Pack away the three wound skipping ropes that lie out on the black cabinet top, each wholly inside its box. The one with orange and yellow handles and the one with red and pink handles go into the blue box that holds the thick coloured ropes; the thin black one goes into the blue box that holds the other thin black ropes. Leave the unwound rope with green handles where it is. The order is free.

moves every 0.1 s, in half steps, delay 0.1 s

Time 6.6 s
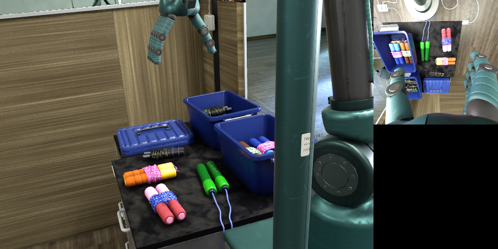C521 R497538475500600500405500469126t500424645i535574647m512574647r488574647l465574647

hold
R496512499t500503500i500496500m500496500r500496500l500496500
R490530499t500507500i500493500m500493500r500493500l500493500
R482556500500498500500t500510500i500490500m500490500r500490500l500490500
R474576499500496500500t500510500i500490500m500490500r500490500l500490500
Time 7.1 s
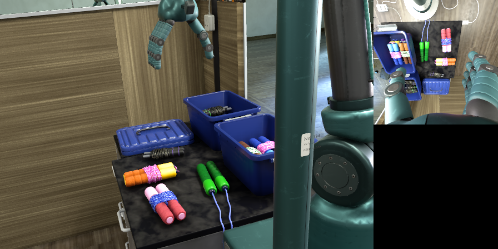C521 R494546475500600500405500469115t500432645i535565647m512565647r488565647l465565647

R470594498500496500500t500509499i500490499m500490499r500490499l500490499
R467600498500496500500t500508499i500496499m500496499r500496499l500496499
R467602498500496500500t500504500i500501500m500501500r500501500l500501500
R467602498500496500500t500504502i500497501m500497501r500497501l500497501
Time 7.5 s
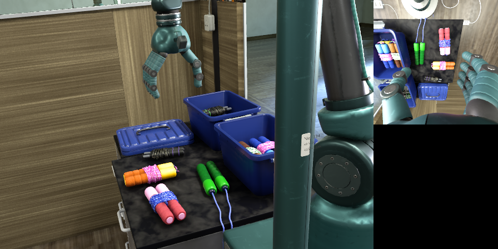C521 R489564474501600500406501466102t500439645i535559646m512559646r488559646l465559646

R470602498502496501500t500496499i500498500m500498500r500498500l500498500
R470600498500494503500t500500499
R470602498t500503500
R472602499500496500500t500516501i500495501m500495501r500495501l500495501
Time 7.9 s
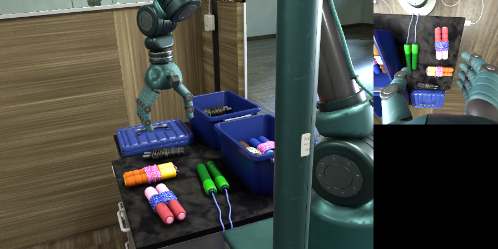C521 R482585474500600500407500463100t500438645i535557647m512557647r488557647l465557647

R476602497500496500500t500501499i500501500m500501500r500501500l500501500
R477604499502494501500t500500499i500501500m500501500r500501500l500501500
R482600500
R484594500502496501500
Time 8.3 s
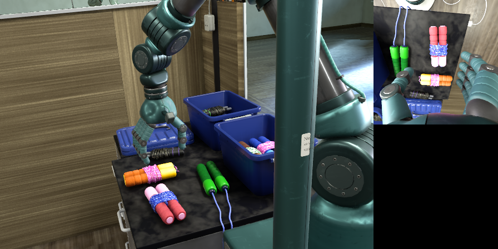C521 R477609474500600500408500460097t500442645i535557647m512557647r488557647l465557647

R489580498
R493560499
R497534500
hold
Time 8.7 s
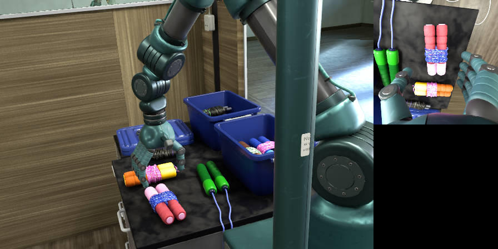C521 R476620474500600500409500459098t500441644i535557647m512557647r488557647l465557647

R500502500
hold
hold
R500510500
R500528500t500501500
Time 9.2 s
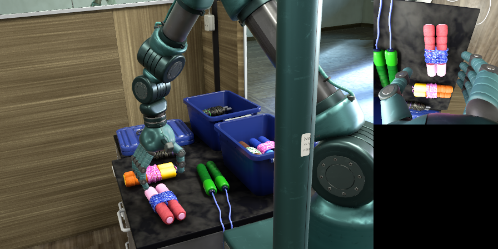C521 R476622474500600500409500459098t500441644i535557647m512557647r488557647l465557647

R498552499t500504500i500497500m500497500r500497500l500497500
R498570499t500503500i500499500m500499500r500499500l500499500
R498574499t500508501i500497500m500497500r500497500l500497500
R500564500t500502500
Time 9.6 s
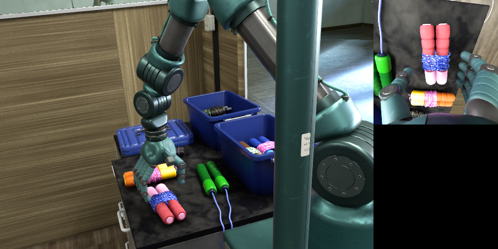C521 R475634474500600500409500459093t500444645i535555647m512555647r488555647l465555647

R500552500t500504500i500494500m500494500r500494500l500494500
R500542500t500506500i500492500m500492500r500492500l500492500
R500528500t500509500i500489500m500489500r500489500l500489500
R500512500i500490500m500490500r500490500l500490500
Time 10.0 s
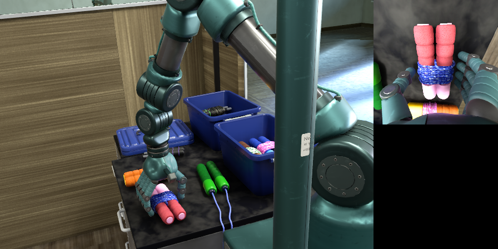C521 R475643474500600500409500459080t500449645i535547647m512547647r488547647l465547647

Rt500507500i500495500m500495500r500495500l500495500
Rt500497500i500500499m500499500r500499500l500500499
Rt500503500i500499500m500498500r500498500l500499500
Rt500510500i500497500m500495500r500495500l500497500
Rt500515499i500495500r500494500l500495500
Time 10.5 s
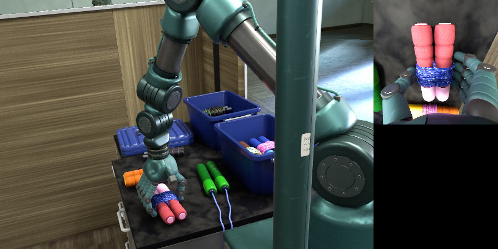C521 R475643474500600500409500459075t500451645i535542646m512544647r488544647l465542646

Rm500495500
Rt500516498i500493499m500489499r500489499l500493499
Ri500493499m500488499r500488499l500492499
Rt500515499i500493500m500487499r500487499l500491500
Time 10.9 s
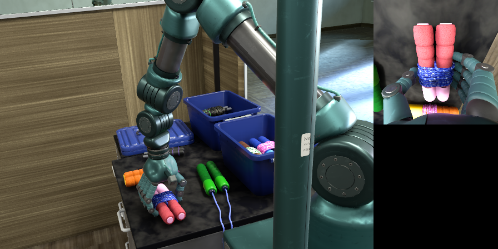C521 R475643474500600500409500459069t500455644i535537646m512542647r488542647l465538646

Rt500516498
Rt500517498i500495500m500489499r500489499
R500488500
R500468500
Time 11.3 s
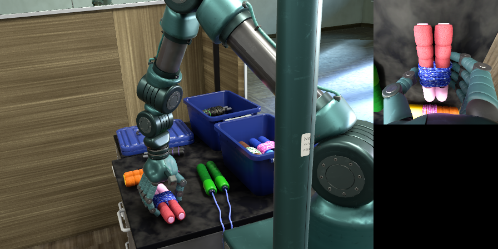C521 R475642474500600500409500459063t500457644i535533646m512538647r488538647l465534647

R503446503t500512499i500498500m500493500r500493500
R508430507t500508499i500499500m500494499r500494499l500498499
R518418513498508499500t500505500i500501500m500496500r500496500l500499500
R525410520498522499500t500502500i500502500l500501500
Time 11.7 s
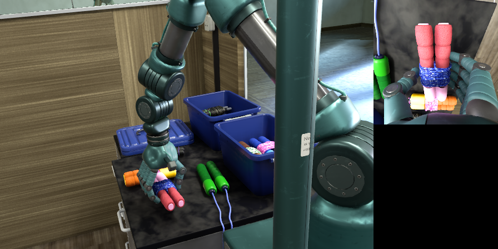C521 R477629475500600500408500461061t500458644i535533646m512537647r488537647l465534646

R531414525500534500500t500501500m500498500r500498500
R536422529500538500500t500499500l500501500
R542434531500538500500
R545442534500538500500t500504500l500499500
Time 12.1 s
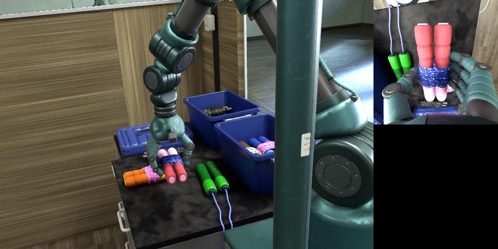C521 R485613481500600500401500485064t500456644i535534646m512537647r488537647l465535646

R548450536500538500500t500509499i500498500m500497499r500496499l500498500
R548458539498538499500t500513499i500497500m500495499r500495499l500496500
R551466539498538499500t500513499
R551470539501538498500t500513498i500496499m500492499r500493499l500495499
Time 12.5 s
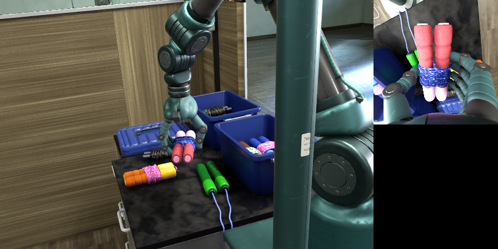C521 R495604488500600499401500513063t500457644i535533646m512538647r488538647l465534647

R552476540501538498500t500511499i500497500
R552480540500538500500t500508500i500498500m500494500l500497500
R554484542500538500500t500506500i500499500m500495500r500495500l500498500
R554486542500538500500t500504500i500501500m500496500r500496500l500499500
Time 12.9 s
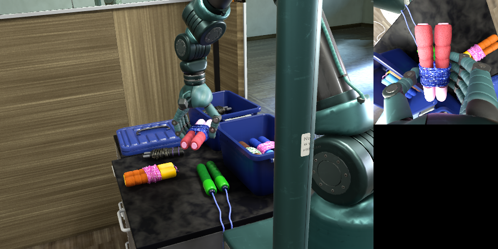C521 R507599497500600500410500543061t500457644i535532646m512537647r488537647l465533647

R554492542500538500500t500503500m500497500r500497500
R554494542501538498500t500502500l500500499
R555496543501538498500t500501500l500500499
R557496544500538500500t500503500l500499500
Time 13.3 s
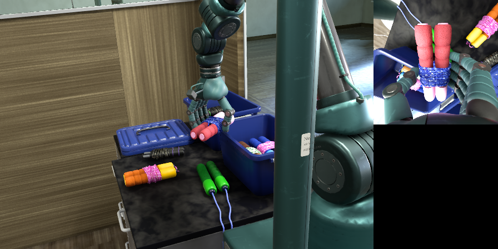C521 R517598505500600500422500563063t500456645i535533646m512537647r488537647l465533646

R560498547500538500500t500507499i500499500
R560500547501538498500t500510499i500498500m500496499r500496499l500497500
R561502548501538498500t500512499i500497500m500495499r500495499
R566504549500538500500t500511499i500498500
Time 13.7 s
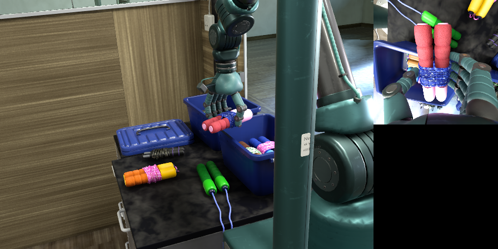C521 R530598515500600500443500582062t500457644i535532646m512537647r488537647l465533646

R569506552500538500500t500509500
R570506553500536500500t500507500i500499500l500498500
R561506548500528500500t500505500m500496500r500496500
R548506536501514498500t500504500i500501500r500497500l500499500
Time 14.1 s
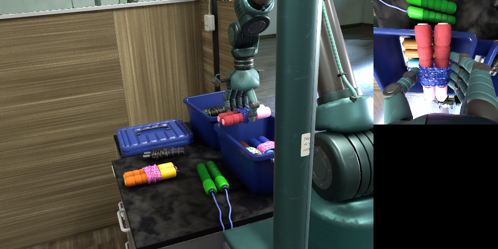C521 R545599526499600500466500594062t500457645i535532646m512537647r488537647l465533646

R530504524501504498500m500497500
Rt500504500
R503498503
Rt500506500i500499500r500496500
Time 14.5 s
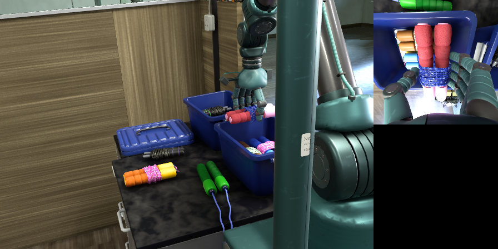C521 R548600528500600500467500594063t500456645i535533646m512537647r488537647l465533646

Rt500508499m500496499l500498500
R500510500t500509499i500498500m500495499r500495499
R500528500
R500550500t500508499
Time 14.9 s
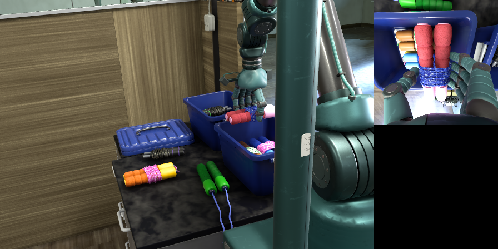C521 R548603528500600500467500594062t500457645i535532646m512537647r488537647l465533646

R500566500t500507500i500499500
R502570501t500505500m500496500r500496500
R502556501500502500500i500501500
R500542500t500504500m500497500r500497500l500499500
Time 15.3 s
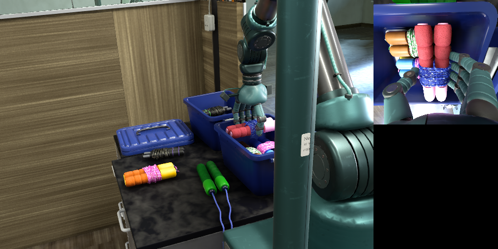C521 R548615529500600500467500594062t500457645i535532646m512537647r488537647l465533647

R500534500
R500524500t500502500i500499500m500498500r500499500
Rt500501500i500499500m500499500r500499500l500499500
Rt500499500i500501500m500501500r500501500l500501500
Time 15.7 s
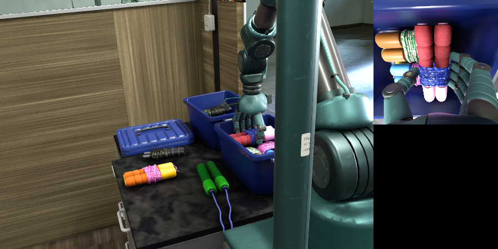C521 R548620528500600500468500595064t500456645i535533646m512537647r488537647l465533647

hold
Rt500499500i500502500m500501500r500501500l500502500
Rt500499500i500502500m500502500r500502500l500502500
Rt500495500i500506500m500506500r500506500l500506500
Rt500491500i500513500m500511499r500511499l500512500
Ri500513500m500508499r500508499l500512500
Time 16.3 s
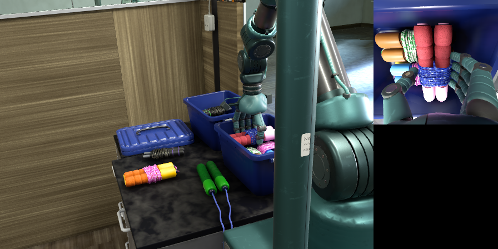C521 R548620528500600500468500595074t500452645i535539646m512544647r488544647l465540647

Rt500495500i500509500r500504500l500508500
Rt500499500m500501500r500501500
Rt500502500
hold
hold
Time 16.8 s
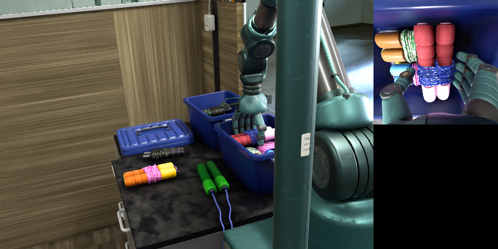C521 R548620528500600500468500595082t500448645i535547646m512548646r488548647l465547647

R500480500
R499458502t500499500i500502500m500502500r500502500l500502500
R496436502t500496500i500506500m500505500r500505500l500506500
R489424498t500492500i500509500m500508500r500509500l500509500
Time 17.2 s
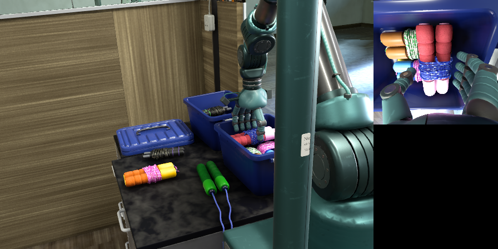C521 R548613529500600500468500595084t500448645i535549647m512550647r488550647l465549647

R463422494m500507500
R434432490
R410456485
R397476484
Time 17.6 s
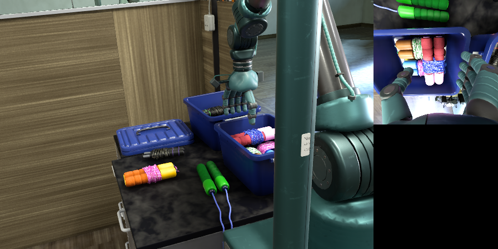C521 R536599527500600500468500595096t500442645i535556647m512556647r488557647l465556647

R391494482
R390502483
R390510483
R390514483499502502500
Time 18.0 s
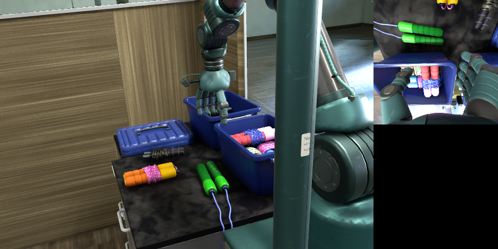C521 R513599524501600500468500595097t500441645i535556647m512556647r488557647l465556647

R391518482
R393522483
R393526483
R394532484502502501500
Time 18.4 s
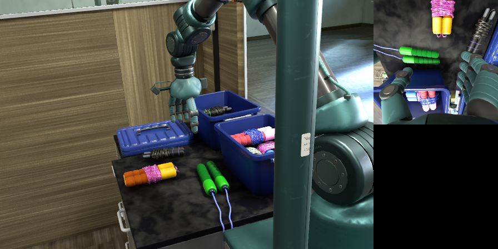C521 R490603520500600500468500595097t500441645i535556647m512556647r488557647l465556647

R397538484
R400542484
R405550484
R418554487
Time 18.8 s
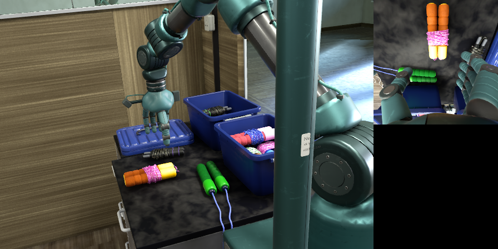C521 R470612517500600500469500595098t500441645i535556647m512556647r488557647l465556647

R444552491
R470542495
R490522499
hold
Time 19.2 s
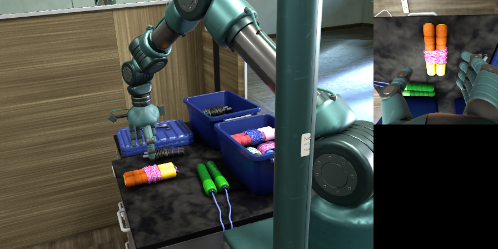C521 R461620516500600500469500595098t500441645i535556647m512556647r488557647l465556647

R500500500
R500500500
R500502500
R500518500
R500538500t500502500i500498500m500498500r500498500l500499500
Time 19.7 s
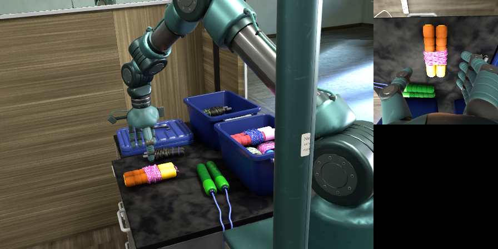C521 R461621516500600500469500595098t500441645i535556647m512556647r488557647l465556647

R500560500t500505500i500496500m500496500r500495500l500496500
R500572500i500498500m500498500r500498500l500499500
R500572500t500500499i500499500m500499500
R500560500t500502500i500496500m500496500r500497500l500497500
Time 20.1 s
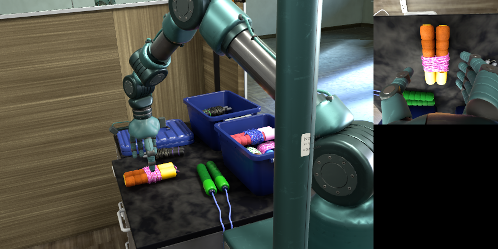C521 R461635516500600500469500595092t500444645i535554646m512554647r488554647l465555647

R500546500t500505500i500493500m500493500r500493500l500493500
R501536498t500509500i500490500m500490500r500490500l500490500
R500522500t500511500i500490500m500489500r500489500l500489500
R500508500i500495500m500495500r500495500l500495500
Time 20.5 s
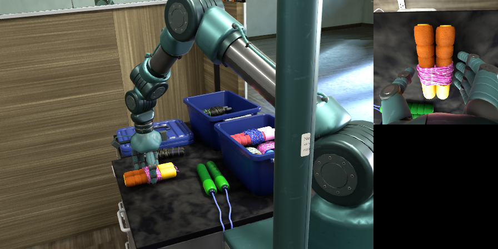C521 R461643516500600500469500595080t500448645i535546646m512547646r488547647l465547647

Rt500507500i500496500m500501500r500495500l500495500
Rt500500501i500499500m500498500r500499500l500499500
Rt500506500i500497500m500495500r500496500l500497500
Rt500512500i500495500m500492500r500493500l500495500
